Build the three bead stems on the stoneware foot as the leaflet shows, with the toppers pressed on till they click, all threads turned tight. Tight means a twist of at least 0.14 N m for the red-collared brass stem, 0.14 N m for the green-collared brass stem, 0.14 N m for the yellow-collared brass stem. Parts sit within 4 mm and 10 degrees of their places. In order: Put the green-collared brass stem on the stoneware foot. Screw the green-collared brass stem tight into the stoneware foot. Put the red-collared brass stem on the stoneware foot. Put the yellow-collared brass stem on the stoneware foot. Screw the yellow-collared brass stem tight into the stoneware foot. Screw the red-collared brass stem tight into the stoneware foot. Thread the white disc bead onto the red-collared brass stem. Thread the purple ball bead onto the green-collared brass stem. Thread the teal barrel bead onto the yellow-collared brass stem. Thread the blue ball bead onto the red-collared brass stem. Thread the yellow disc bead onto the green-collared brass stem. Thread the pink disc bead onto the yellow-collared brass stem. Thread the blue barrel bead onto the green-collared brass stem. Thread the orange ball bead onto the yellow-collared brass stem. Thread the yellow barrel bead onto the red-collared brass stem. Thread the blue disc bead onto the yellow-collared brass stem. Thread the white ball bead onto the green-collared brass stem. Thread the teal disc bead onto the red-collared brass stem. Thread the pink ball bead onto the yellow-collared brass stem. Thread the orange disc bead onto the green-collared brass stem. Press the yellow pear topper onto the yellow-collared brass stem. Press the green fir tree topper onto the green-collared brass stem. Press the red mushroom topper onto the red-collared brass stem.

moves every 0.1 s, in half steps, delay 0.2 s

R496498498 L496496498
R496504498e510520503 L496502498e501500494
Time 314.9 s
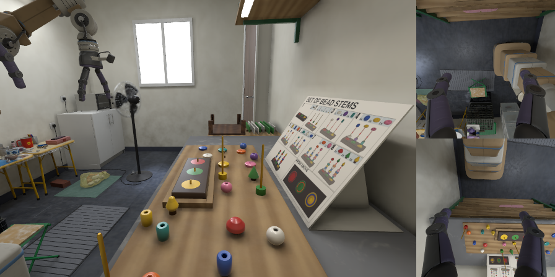C514 R399496340500600500507500600126t500426646i500574647e382415287 L401507428500600500493500400126t500575646i500426647e362416461

R496518498e525550504 L497518496e498504487
R499532497e531574505 L499532497e498514483
R499538497e520570504 L498536499e497522485
R497532496e509550505 L498530499e495522488
R495514497e500522504 L496514498e496510491
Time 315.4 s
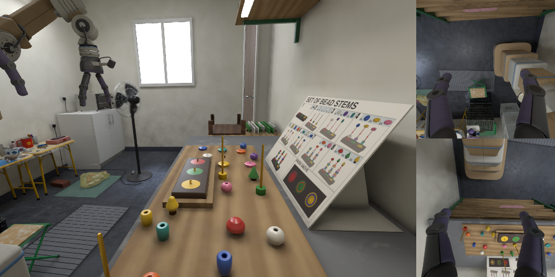C514 R399501340500600500507500600126t500426646i500574647e386424287 L401512428500600500493500400126t500575646i500426647e361417459

hold
R496498498
hold
hold
hold
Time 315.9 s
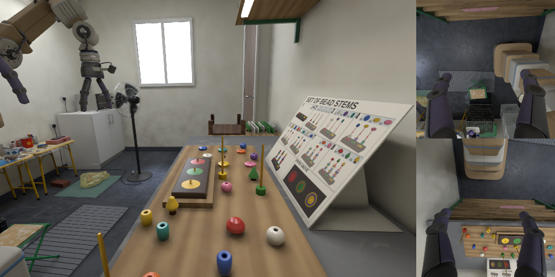C514 R399505340500600500507500600126t500426646i500574647e387431288 L401515428500600500493500400126t500575646i500426647e360420457

B503503500
B508509500
B515516501
B522523501
B529530501
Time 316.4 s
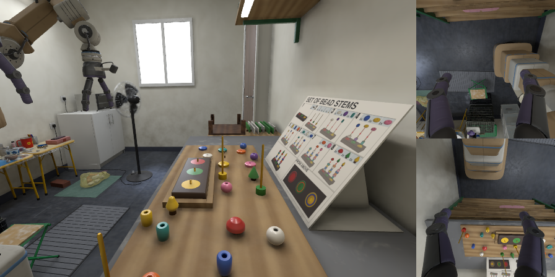C514 R401505341500600500507500600126t500426646i500574647e389431289 L403515429500600500493500400126t500575646i500426647e362420459

B535537501
B539541502
B542545502
B545548502
B547549502
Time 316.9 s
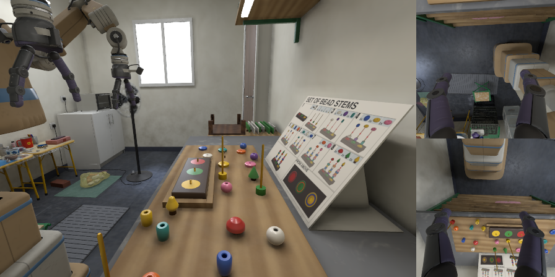C514 R420505359500600500507500600126t500426646i500574647e406431305 L421515447500600500493500400126t500575646i500426647e378420474

B547549502
B546548501
B545547501
B540542502
B537539502
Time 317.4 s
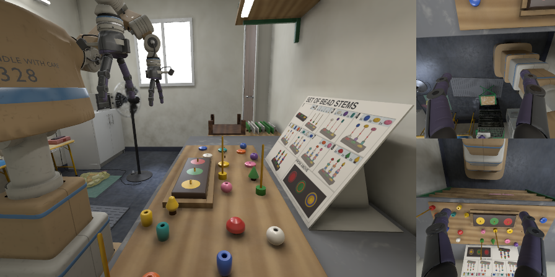C514 R446505383500600500506500600126t500426646i500574647e432431329 L447515471500600500494500400126t500575646i500426647e403420498

B531533501
B526527501
B519520501
B512513500
hold
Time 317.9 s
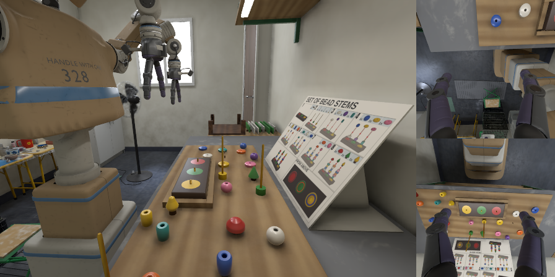C514 R464505400500600500506500600126t500426646i500574647e451431347 L464515488500600500494500400126t500575646i500426647e421420516

hold
hold
hold
hold
hold
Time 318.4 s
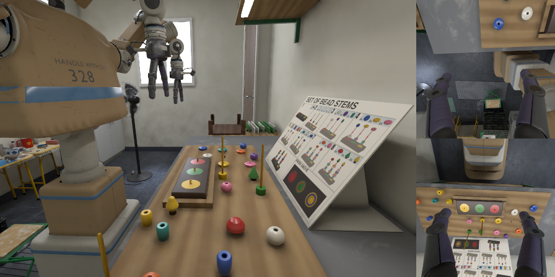C514 R465505402500600500506500600126t500426646i500574647e455431350 L466515490500600500494500400126t500575646i500426647e425420519

L498496499
L501494503497496496500
L505492507494492495500
L510490516491486491500
L514490521488482489500e469520529
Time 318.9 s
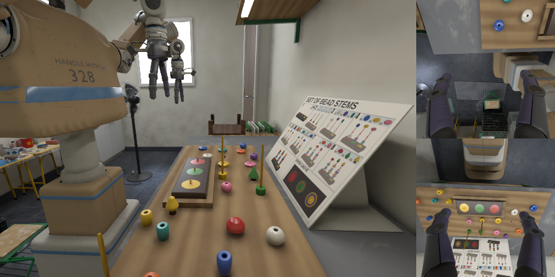C514 R465505402500600500506500600126t500426646i500574647e454431350 L467515491501600498496498400126t500575646i500426647e424420520

L518490525484480487500e464528533
L520492526482478486500e462538539
L522496527478476486500e460554547
L523502526473476486500e461564548
L526508520470476484500e468576544
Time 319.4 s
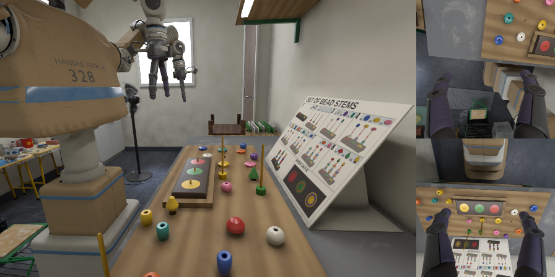C514 R465505402500600500506500600126t500426646i500574647e454431350 L472513497513598485513484402126t500575646i500426647e415427529

L528516510469480486500e476586542
L531524496467484490500e491598538
L537530481466488491500e508604531
L544532464466494491500e525608522
L549534442467502494500e545604513
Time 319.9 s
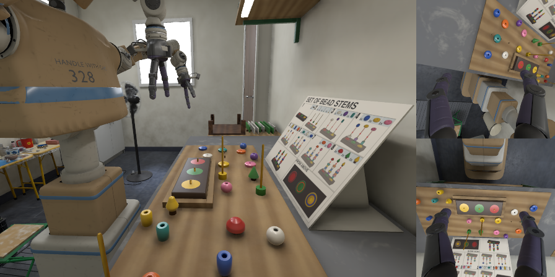C514 R465505402500600500506500600126t500426646i500574647e454431350 L481518500528588461526454415126t500575646i500426647e407449540

L552532423473510495500e564596499
L554528406478516495500e581580488
L555518391484522496500e598562472
L552510387491526495500e608540462
L546504386501530494500e609518451
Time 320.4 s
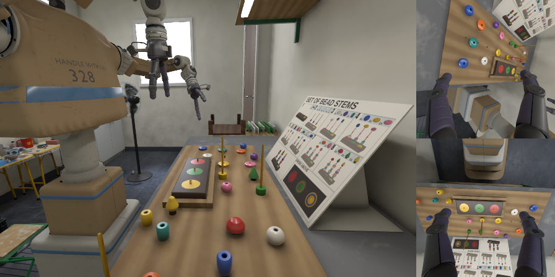C514 R466505402500600500506500600126t500426646i500574647e455431350 L495526481528573438518433428126t500575646i500426647e420474542

L541496393509532491500e604492444
L537490400517532489500e601470436
L536486415524530485500e594454432
L534482432529526484500e579442431
L534476448534524482500e568430427
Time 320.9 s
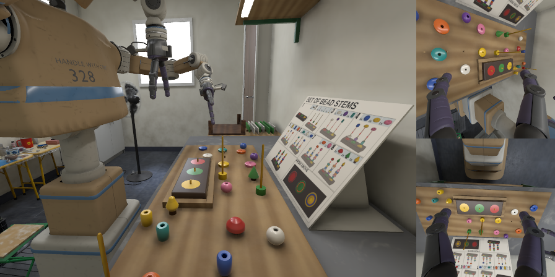C514 R466505402500600500506500600126t500426646i500574647e454431350 L507527453514576437493437423126t500575646i500426647e449476528

L536472467537520481500e552424430
L537468481538518479500e539422430
L538464493536514478500e525422434
L537462503535510480500e516430440
L534458509534506479500e508436446
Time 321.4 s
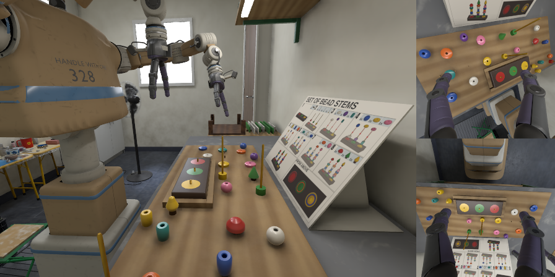C514 R465505402500600500506500600126t500426646i500574647e454430350 L517521443517590460468467411126t500575646i500426647e465458510

L528460510528504481500e502446454
L524464510522502484500e498454461
L519468510517502489500
L512478507511500492500
L504488502507500495500
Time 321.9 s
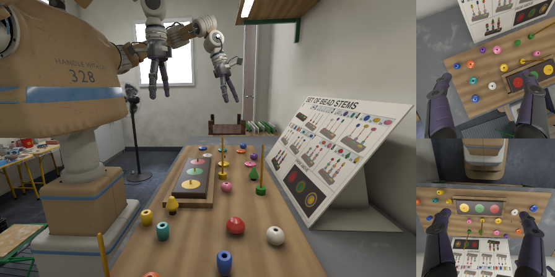C514 R465505402500600500506500600126t500426646i500574647e454431350 L526512447530594482461495408126t500575646i500426647e466442498

hold
hold
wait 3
L495496497
hold
hold
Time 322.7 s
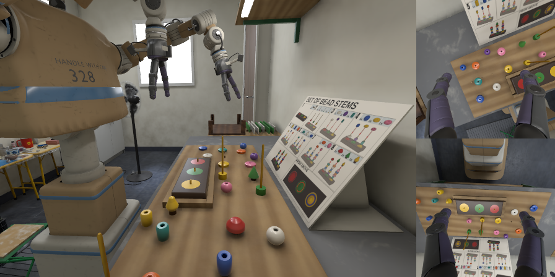C514 R465505402500600500506500600126t500426646i500574647e454431350 L527510448533593486460500408126t500575646i500426647e466439495

L496496498
hold
R497498496t500503500i500497500
R502498488500486500500t500512500i500488500e497490489
R510500476500468500500e491478479
R517500468502456501500t500510499i500489499e485470472
R520502463502448501500t500507500i500490500e483470473
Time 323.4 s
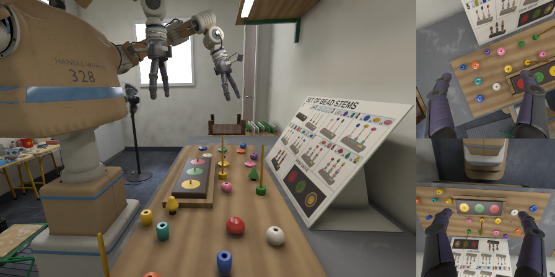C514 R466505401500600500502500600122t500430647i500569647e454430349 L527510448533593486460500408126t500575646i500426647e466439495

R522502462500442500500t500506500i500489500e488476476
R523502460499440502500t500505500i500488500e495488479
R528504460499434502500t500506500i500489500e498494483
R530506459499430502500t500507500i500489500e501498485
R533506459497424501500t500508500i500488500e502500492
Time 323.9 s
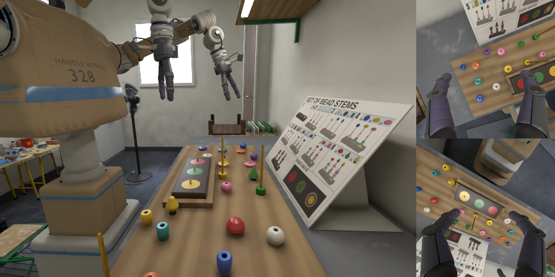C514 R472506393499600499455500590091t500444646i500551647e451423342 L527510448533593486460500408126t500575646i500426647e466439495

R535508460496422503500t500508500i500488500
R538510461495418502500t500508500i500488500
R540510462496416500500t500508500i500495500
R541512465496414500500t500508500i500495500
R543512466494412499500t500511500i500496500
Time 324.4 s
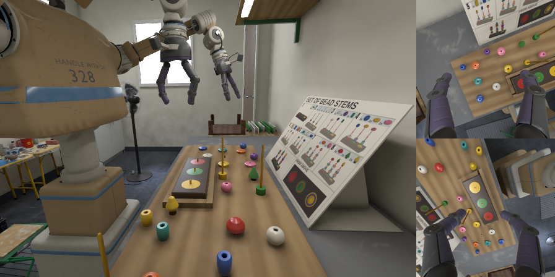C514 R482509382498600496409500541062t500455646i500534647e451423340 L527510448533593486460500408126t500575646i500426647e466439495

R544512469492412498500t500505500i500498500
R543514473491412495500t500506499i500488498e510514512
R547516475492408494500t500503500i500498500e522526500
R549518476492408494500t500509498i500488497e525528491
R550518479493408492500t500503500i500504500e523524487
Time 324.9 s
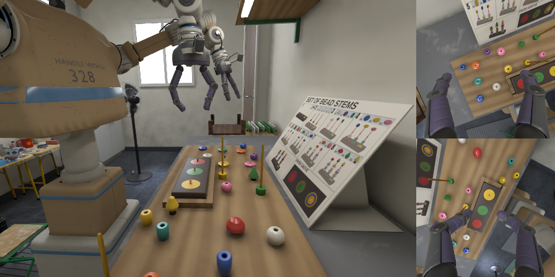C514 R494512374504599490407500464044t500467646i500528647e450423344 L527510448533593486460500408126t500575646i500426647e466439495

R550520481494410490500e522524480
R549520485495414488500e521524473
R549520488495412488500e525528466
R550520490498414487500e522528462
R552520491500418487500e522534458
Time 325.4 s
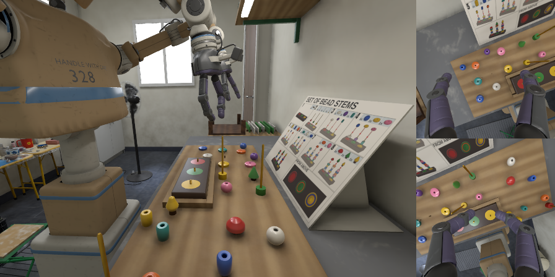C514 R508518370518598493462500408038t500472646i500527646e456429338 L527510448533593486460500408126t500575646i500426647e466439495

R548520494502422488500e523538456
R548520496502424488500e523542460
R547518497504428488500
R546518499506434489500 L496498498
R544516503505450491500
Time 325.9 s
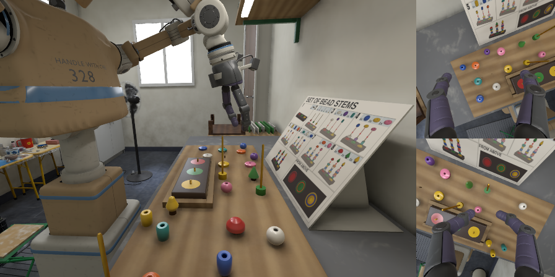C514 R522524369528596510533500406039t500472646i500528646e461437328 L527510448533593486460500408126t500575646i500426647e466439495

R538516504503470495500
R535514507502484496500
R530512507
R519508503
hold
